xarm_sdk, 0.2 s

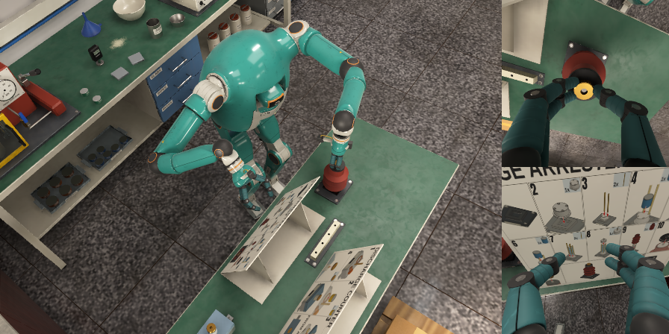R 494 -366 195, 76 7 -65, 10 -100 1, 59, tips 0 -39 145, 12 38 147, -12 37 146. L 559 -45 184, -1 1 -100, -46 89 1, 20, tips 0 19 145, 12 -17 146, -12 -20 146. Base. Camera 1122 -833 1531, -47 33 -82, 66 75 -8
right.set_servo_cartesian([493.7, -366.4, 195.2, 179.4, -49.5, 6.1])
right.set_gripper_position(400)
right.move_thumb(0.0, -38.8, 145.4)
right.move_index(11.5, 37.8, 146.6)
right.move_middle(-11.5, 37.5, 146.2)
left.set_servo_cartesian([558.9, -44.9, 183.9, 179.4, -0.1, -152.4])
left.set_gripper_position(137)
left.move_thumb(0.0, 18.9, 145.4)
left.move_index(11.5, -17.4, 146.3)
left.move_middle(-11.5, -19.7, 146.3)
base.move(0.0, 0.0, 0.0)

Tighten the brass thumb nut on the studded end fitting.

right.set_servo_cartesian([493.8, -366.2, 195.4, 179.3, -49.5, 6.2])
right.set_gripper_position(404)
right.move_thumb(0.0, -39.2, 145.3)
right.move_index(11.5, 38.1, 146.6)
right.move_middle(-11.5, 38.3, 146.3)
left.set_servo_cartesian([560.0, -43.4, 183.9, 179.5, -0.7, -177.6])
left.set_gripper_position(38)
left.move_thumb(0.0, -1.0, 137.0)
left.move_index(11.5, -2.4, 140.8)
left.move_middle(-11.5, -3.7, 140.8)
